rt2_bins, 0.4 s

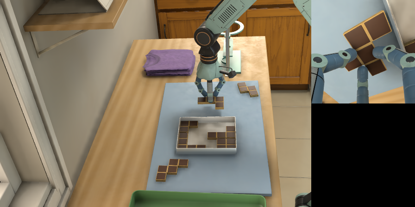R 449 -85 949, 0 0 -100, 77 64 0, 28, tips 0 -19 146, 22 13 147, -20 10 146. Base. Camera 201 1162 1868, 28 -76 -59, -96 -27 -12

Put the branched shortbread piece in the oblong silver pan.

0 129 204 129 130 128 128 231 128 130 127 126 126 127 130 126 127 128 128 128
